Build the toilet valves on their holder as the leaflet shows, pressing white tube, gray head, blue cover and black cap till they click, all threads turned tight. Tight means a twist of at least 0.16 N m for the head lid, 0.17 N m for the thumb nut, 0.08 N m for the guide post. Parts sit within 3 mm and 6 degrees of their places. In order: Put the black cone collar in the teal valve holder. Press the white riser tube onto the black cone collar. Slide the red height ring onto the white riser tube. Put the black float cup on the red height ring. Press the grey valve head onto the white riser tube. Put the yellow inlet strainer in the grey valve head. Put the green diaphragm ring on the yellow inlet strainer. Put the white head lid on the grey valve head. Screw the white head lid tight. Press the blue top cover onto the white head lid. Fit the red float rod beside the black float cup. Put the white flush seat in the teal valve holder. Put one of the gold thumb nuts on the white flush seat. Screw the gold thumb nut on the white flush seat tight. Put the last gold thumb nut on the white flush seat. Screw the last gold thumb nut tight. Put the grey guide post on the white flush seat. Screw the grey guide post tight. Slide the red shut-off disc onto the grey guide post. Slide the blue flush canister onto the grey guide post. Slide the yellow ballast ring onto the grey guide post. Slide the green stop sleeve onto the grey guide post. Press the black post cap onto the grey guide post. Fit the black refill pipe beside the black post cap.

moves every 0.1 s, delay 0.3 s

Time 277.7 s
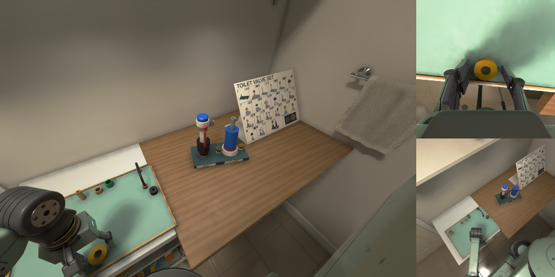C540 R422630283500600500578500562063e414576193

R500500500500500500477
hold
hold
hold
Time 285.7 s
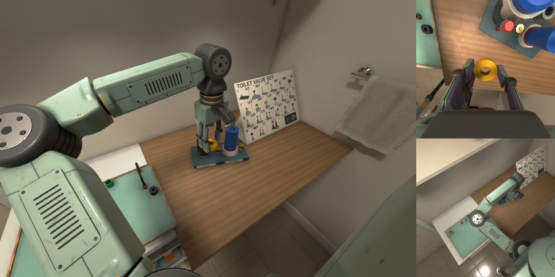C540 R503587353500600499579501562044e431544303

R528482543
R525485543
R520491539
R515499532
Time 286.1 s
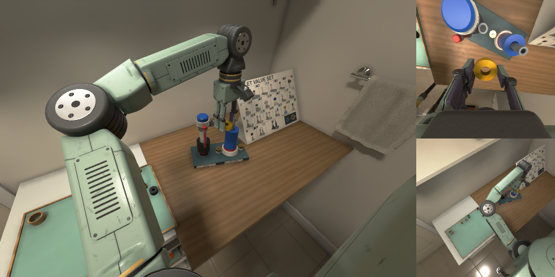C540 R516579370500600499579501561044e449542315

R507507519
R502513509
R499510503
hold
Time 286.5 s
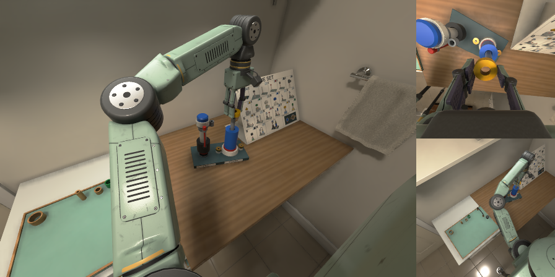C540 R523578383500600499579501561044e462543322

hold
hold
R499504500
R499507501
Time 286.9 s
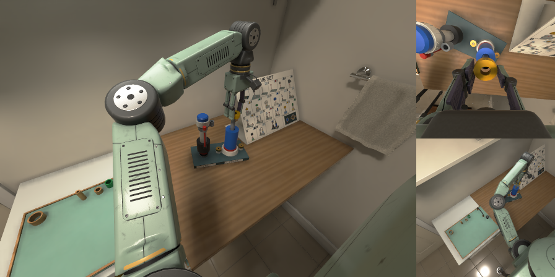C540 R523581384500600500579500561044e462544322

R499509501
R500508500
R500505500
R500502500
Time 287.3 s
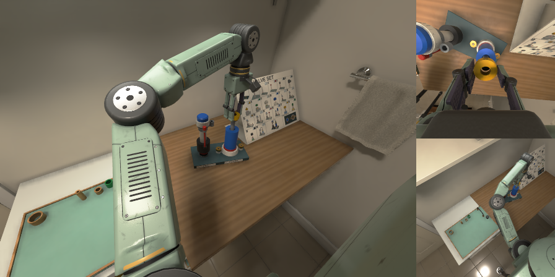C540 R522583384500600500579500561044e461545322

hold
hold
R500507500
R500514500
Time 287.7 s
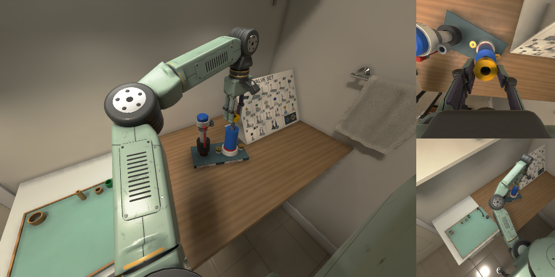C540 R522584384500600500579500561044e460546322

R499522500
R500524500
R500522500
R500516500
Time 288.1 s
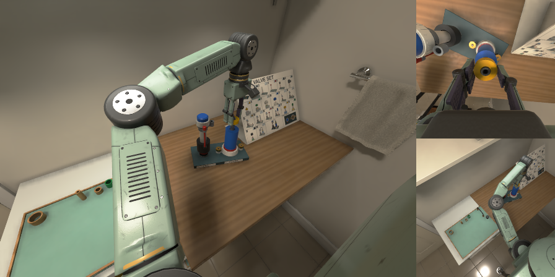C540 R522589384500600500579500561044e459548323

R500508500
hold
hold
R500500500500500500513
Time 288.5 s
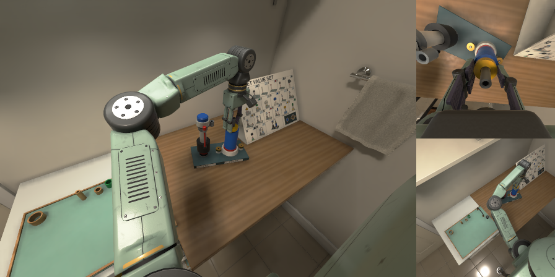C540 R522596384500600500579500562044e457551323

hold
hold
hold
hold
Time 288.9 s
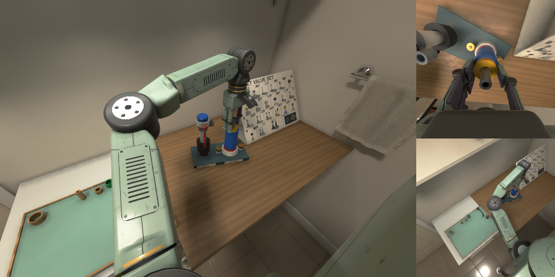C540 R522597384500600500579500562047e457551324

hold
R500498500
R500490500
R500482499
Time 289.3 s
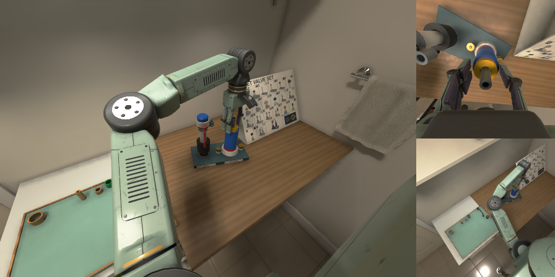C540 R522596384500600500579500562057e457551324

R498477497
R497476494500499500500
R495480491500498500500
R494485490500497500500
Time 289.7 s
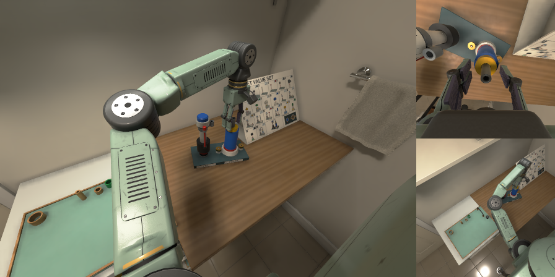C540 R522590384500600500579500561057e458548323

R492489489500497500500
R492490488500497500500
R490491485500496500500
R488492483500495500500
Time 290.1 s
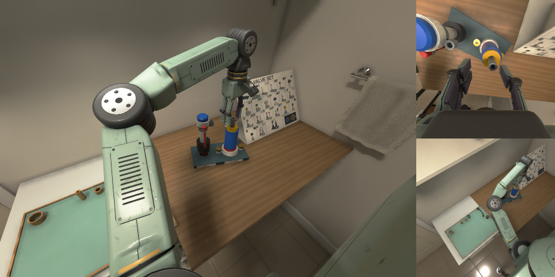C540 R520583380500600500577500564057e455545320

R480492476499491500500
R472491470499488500500
R463491466500483500500e462494471
R458493466500479500500e460502470
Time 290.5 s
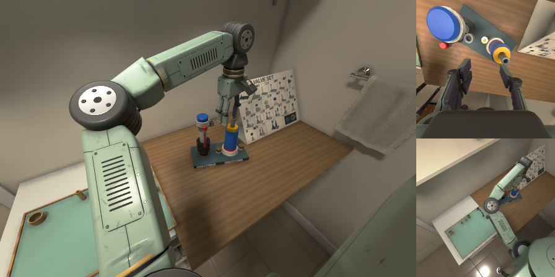C540 R514580372500600500571499570057e448542314

R453498468499475500500
R451503473499474500500
R448508477499472500500
R448512481499473500500
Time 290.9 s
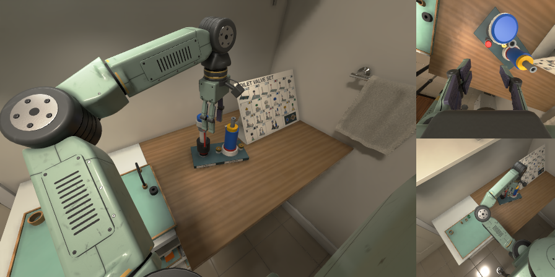C540 R498577358500600501548499587057e431541301

R447518486499472500500
R449521489499473500500
R449523491499472500500
R450523493500473500500
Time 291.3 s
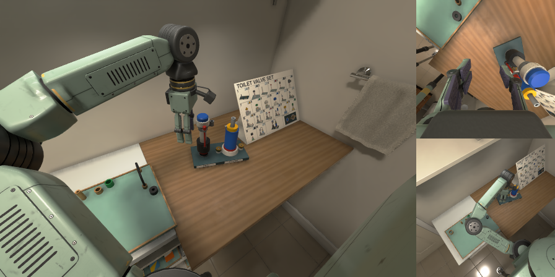C540 R476582350500600501510499599057e417542284

R448525494500473501500
R449524495500475500500
R448524495500475500500
R448524495500475500500
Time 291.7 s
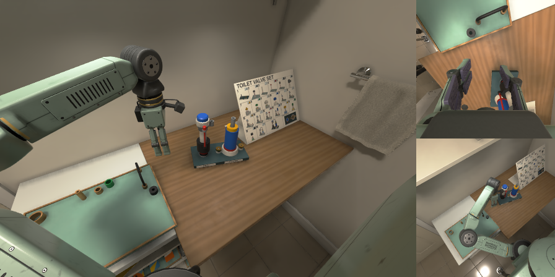C540 R455592347500600501471499596057e409546270

R449524495500477501500
R449523495500479501500
R448524493500479500500
R449525491500481500500
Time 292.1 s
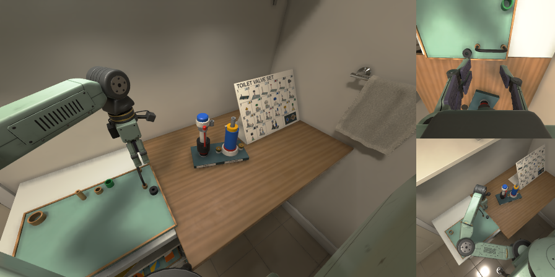C540 R433602345500600500440500580057e405550259

R452526489500483501500
R458526489500487501500
R469523491500491501500
R482518494500495500500
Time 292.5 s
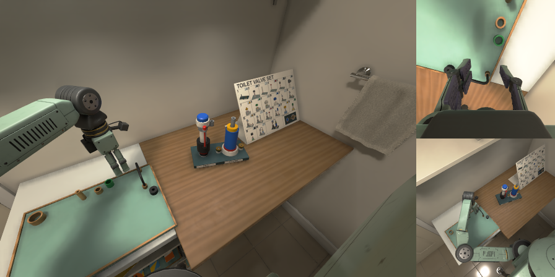C540 R412612341500600500420500560057e402556252

R492510497
hold
R500500500
hold
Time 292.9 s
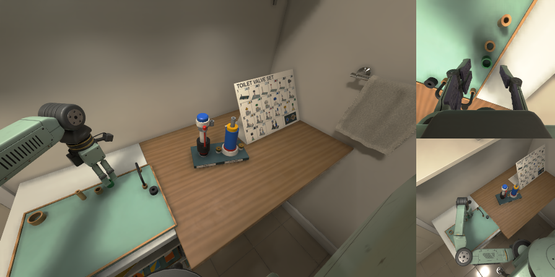C540 R403620338500600500415500553057e401560248

R500501500500500501487
R501506501
R502512501
R501517501
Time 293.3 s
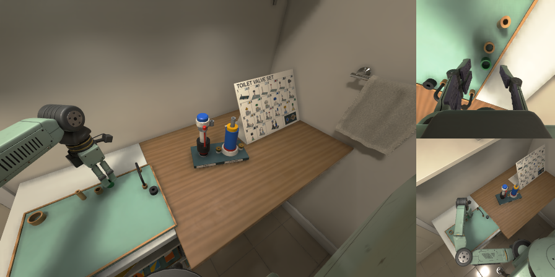C540 R403620338500600500415500553056e401559248

R501519501
R500516500
R500512500
R500507500
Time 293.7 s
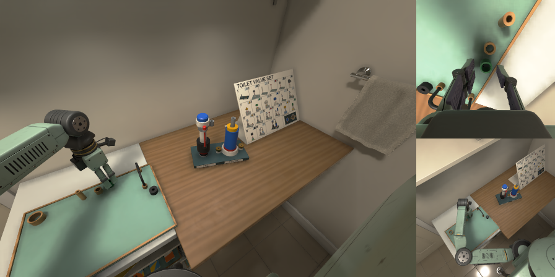C540 R403626339499600500415500553044e400562249

hold
R500500500
hold
R500500500500500500478
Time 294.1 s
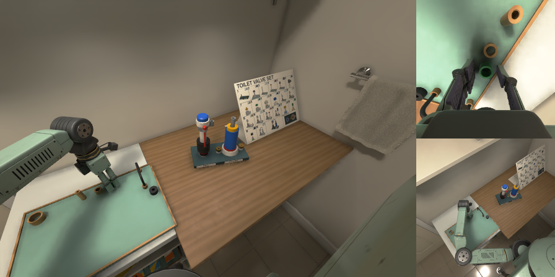C540 R403630339499600500415499553044e400564249

R500500500
hold
hold
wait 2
R500499500
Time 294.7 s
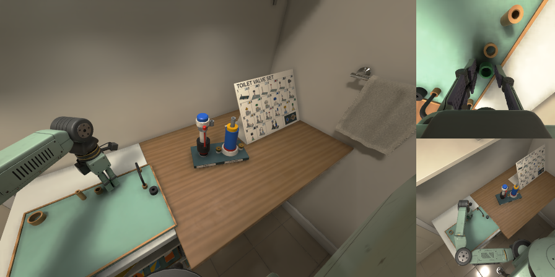C540 R403630339499600500415499553028e400564249

R500491500
R502482500
R509473503
R518468507
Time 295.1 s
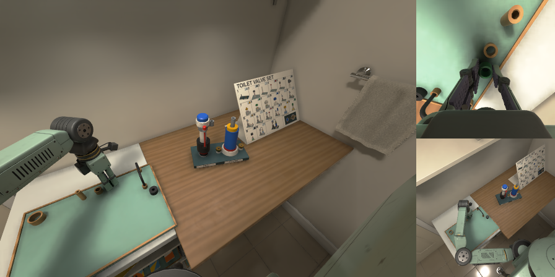C540 R403629339499600500415499553025e400563249

R530467512
R538468515
R542469516
R543470516
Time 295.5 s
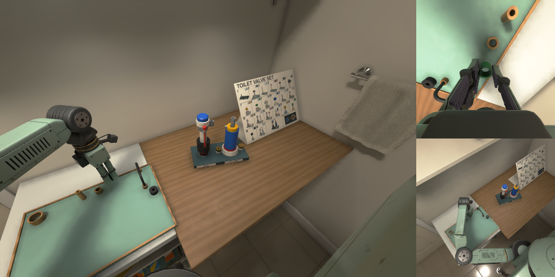C540 R408618341499600500415499553025e402557251

R545471517e508490526
R544471517e507497529
R544471517
R543472517
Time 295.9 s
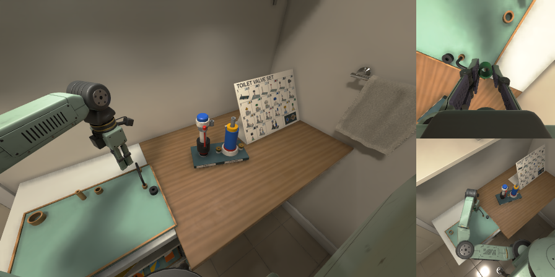C540 R426605347499600500415499553025e405550261

R545471517
R544471517
R543471517e519491532
R544471517e519498535
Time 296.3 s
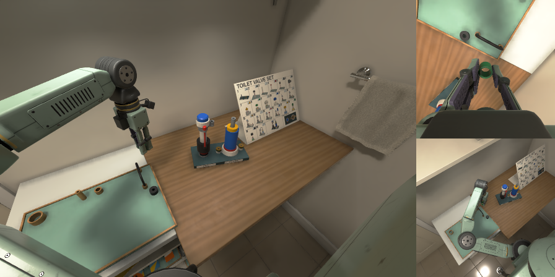C540 R444593355499600500415499553025e411545274

R544473517e523495534
R544474517
R545477518
R548480519
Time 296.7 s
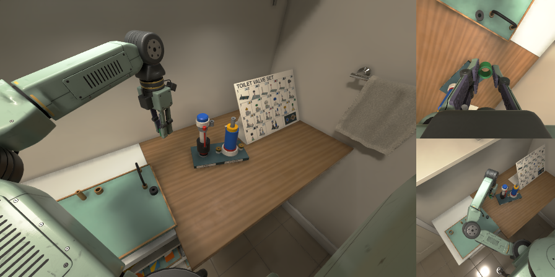C540 R463581362499600500415500553025e420541288

R550487519
R551492519
R551498520e534508534
R551503520e535512534
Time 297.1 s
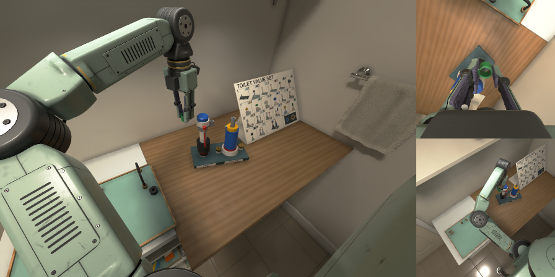C540 R482571369499600499415500553025e434536301

R552508520e538510530
R551510519
R544512517
R536515514
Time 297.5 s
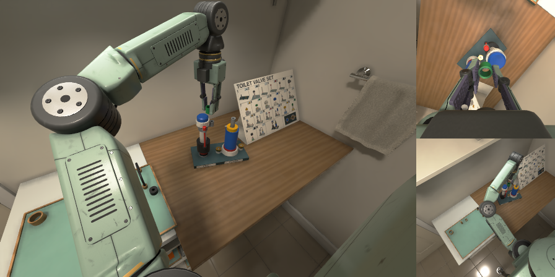C540 R504571377499600499415500553025e451539314

R522517509
R508516504
R501511501
hold
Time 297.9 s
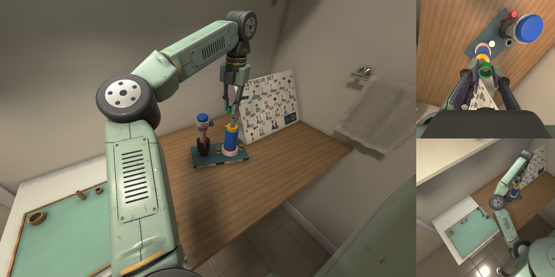C540 R521577384499600499415499553025e463542321

hold
hold
R500503499
R501506499
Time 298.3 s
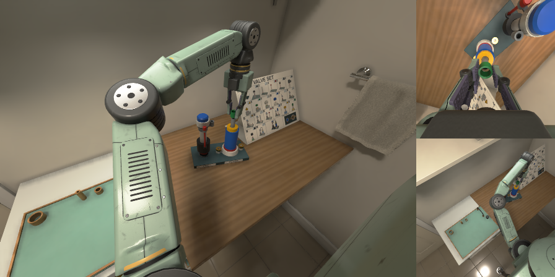C540 R522580384499600500415499553025e462543322

R501508500
R500508500
R500506500
hold
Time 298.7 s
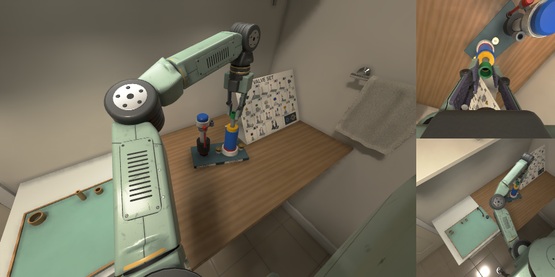C540 R522582384499600500415499553025e461544322

hold
hold
R500509500
R500518500
R500522500
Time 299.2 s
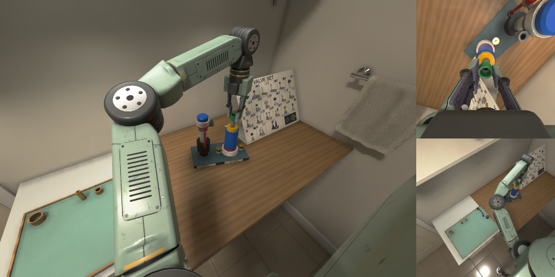C540 R522584384499600500415500553025e461545322

R500518500
R500511500
R500504500
hold
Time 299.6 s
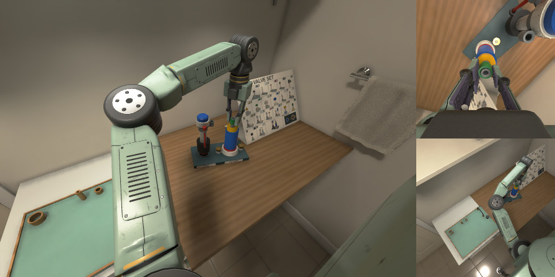C540 R522591384499600500415499553025e459548323

hold
R500500500500500500522
hold
hold
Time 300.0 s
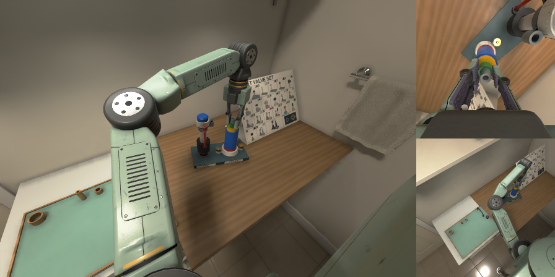C540 R522592384499600500415499553025e459548323

hold
hold
hold
R500498500
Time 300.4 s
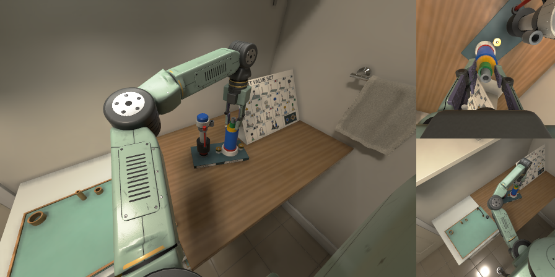C540 R522593384499600500415499553044e459548323

R500492499
R500485497
R498485488500501500500
R496490477500502500500
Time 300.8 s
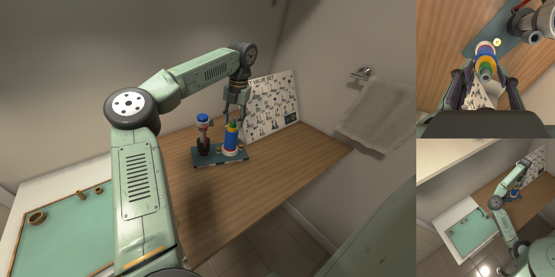C540 R522591384499600500415499553047e459548323

R493499468500504500500
R490506464500505500500
R484512460500507500500
R477516458499509500500
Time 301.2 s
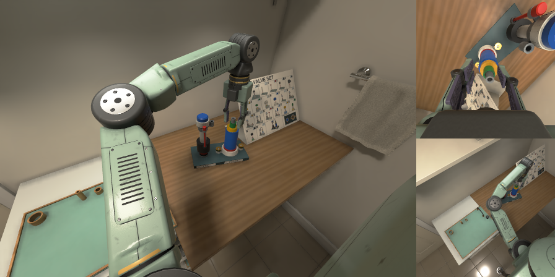C540 R521587376499600501417499555047e453545319

R470517460499511500500
R465517464499513500500
R460518469499514500500
R457517475499515500500
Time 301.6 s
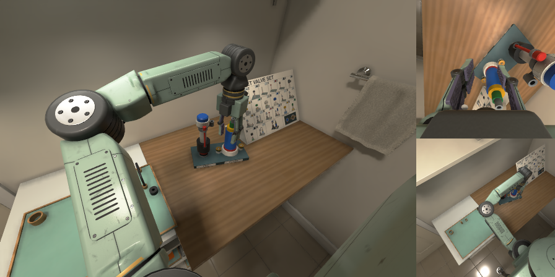C540 R512593359499600501424499565047e438546310

R454517480499515500500
R453517483499515500500
R452518485499514500500e468526467
R451518487499514500500e471524465
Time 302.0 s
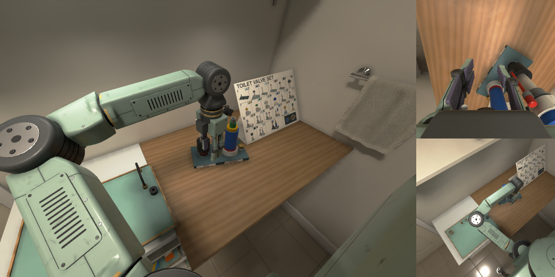C540 R495600348500600501440499580047e421553297

R451517489499513500500e476509459
R451517489499513500500e479505457
R452517487500512501500
R453517486500511501500
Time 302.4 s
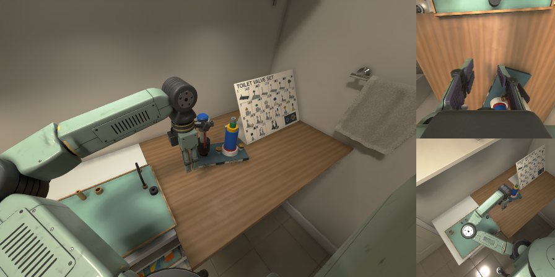C540 R474607342500600501457500590047e408561282

R456518484500509500500
R461519483499508500500
R474518486500505501500
R485516491500503501500
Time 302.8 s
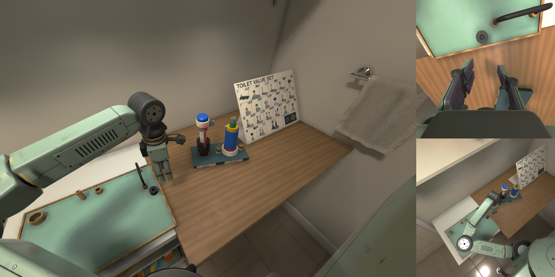C540 R455615336501600501472499596047e401568264

R493509496
hold
R500500500
hold
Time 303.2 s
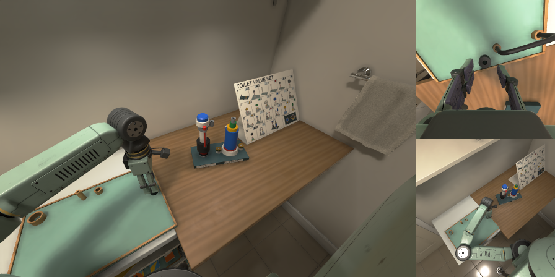C540 R447621332500600501477499597047e399573256

R500501500
R501506500
R501511499
R501515499
R500516500
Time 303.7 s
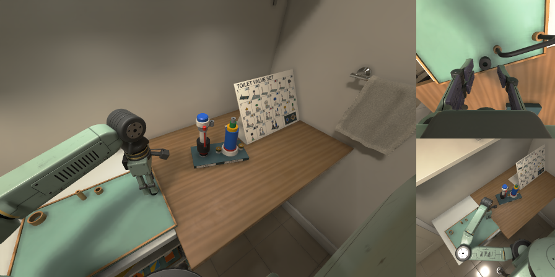C540 R447622332500600500477500597047e399573256

R500514500499500500500
R500511500
R500506500500500500500
hold
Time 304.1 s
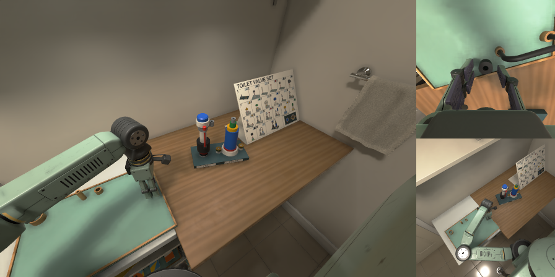C540 R447628332500600500477500597047e398576256

R500500500
hold
R500500500500500500471
hold
hold
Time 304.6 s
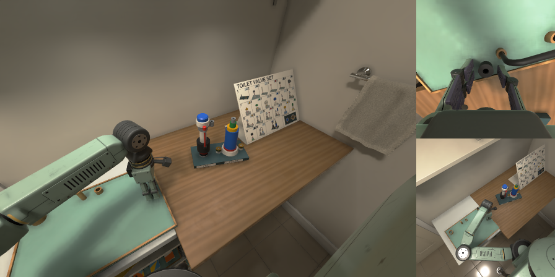C540 R447630332500600500477500597047e398577256

hold
hold
hold
hold
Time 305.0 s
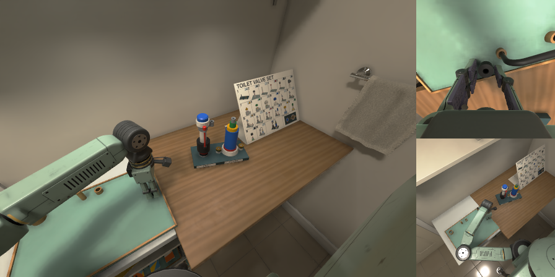C540 R447630332500600500477500597028e398577256

hold
hold
hold
R500498500
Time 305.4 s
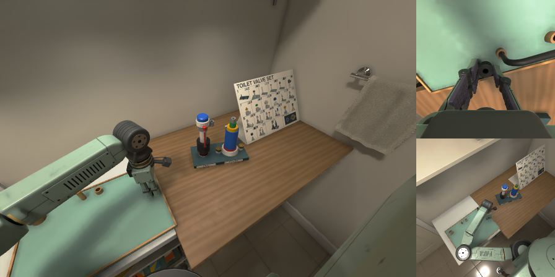C540 R447630332500600500477500597028e398577256

R500491500
R502482500
R510474501
R521469503
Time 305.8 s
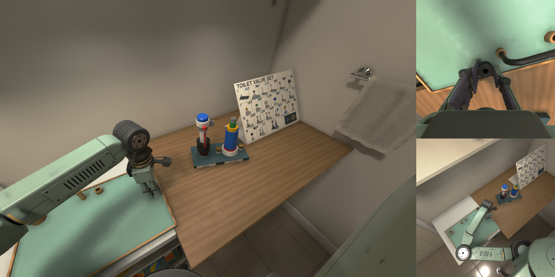C540 R447628332500600500477500597028e399576256

R533468506
R541471509
R546473511
R547474513
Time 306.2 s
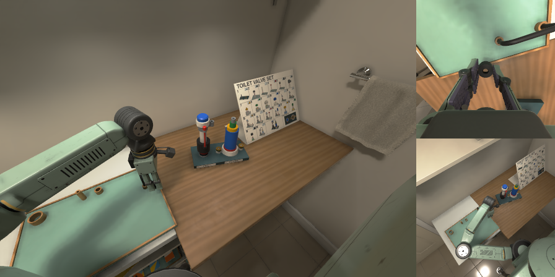C540 R455616333500600500477500597028e400568262

R547473516
R545474519
R544474522
R543475524
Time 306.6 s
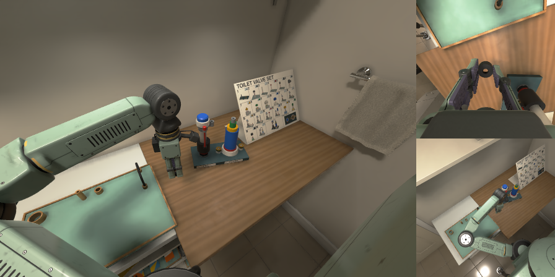C540 R474605338499600500477500597028e408559279

R542474527
R540475529
R538475532
R537477534
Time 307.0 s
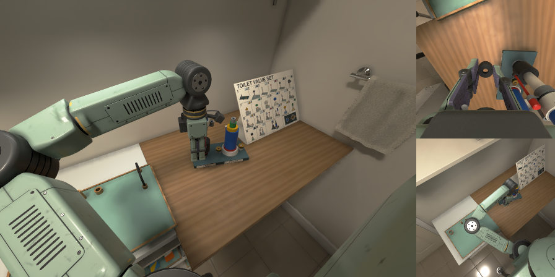C540 R492594348500600499477501597028e421550296

R535478536
R533479539
R531481542
R528483542
